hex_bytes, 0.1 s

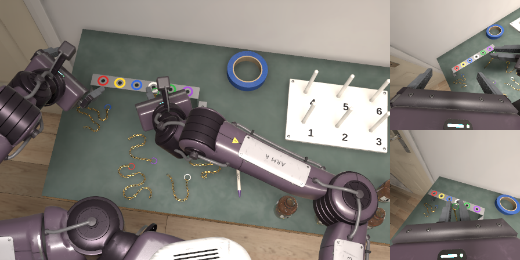R -80 1020 464, -26 62 74, 94 0 33, 17. L -238 934 467, 21 77 60, 73 28 -62, 110. Camera 1241, 1 94 34, 100 -1 0

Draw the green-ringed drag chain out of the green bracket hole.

71D80088A80F7E27E8DE4800800800800800800000
